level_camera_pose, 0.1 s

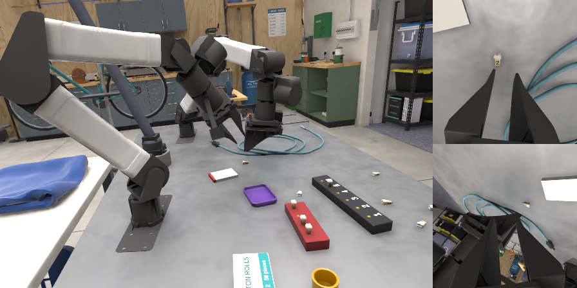R 36 198 621, 47 78 42, -85 53 -3, 24. L 65 273 753, -12 99 4, 8 -3 100, 24. Camera 326, -3 32 95, 100 9 0
R509550405547578542415553497024 L516568438488599504508497600024

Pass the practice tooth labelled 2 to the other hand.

L516572438489599504501496600024
